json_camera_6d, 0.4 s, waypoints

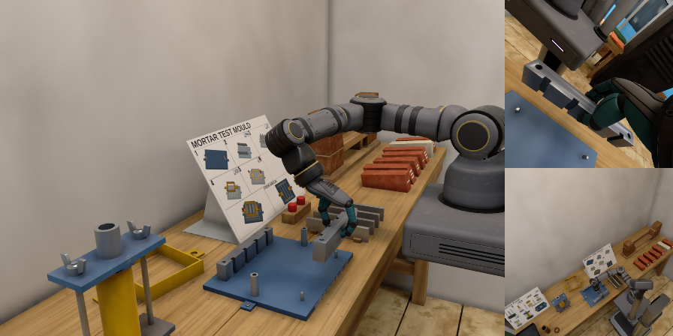R 173 127 884, 6 94 33, 84 13 -52, 18, tips 12 25 103, 21 55 105, 5 56 104. Base. Camera 508, -4 -96 -29
{"arm": {"position": [0.173, 0.127, 0.884], "rotation": [0.532, -0.310, 0.788, 0.844, 0.127, -0.520], "gripper": 0.018, "thumb": [0.012, 0.025, 0.103], "index": [0.021, 0.055, 0.105], "middle": [0.005, 0.056, 0.104]}, "base": [0.000, 0.000, 0.000]}

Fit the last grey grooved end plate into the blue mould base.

{"arm": {"position": [0.173, 0.123, 0.884], "rotation": [0.532, -0.309, 0.788, 0.844, 0.127, -0.521], "gripper": 0.003, "thumb": [0.017, 0.057, 0.087], "index": [0.018, 0.039, 0.099], "middle": [0.004, 0.040, 0.096]}, "base": [-0.003, 0.019, 0.000]}
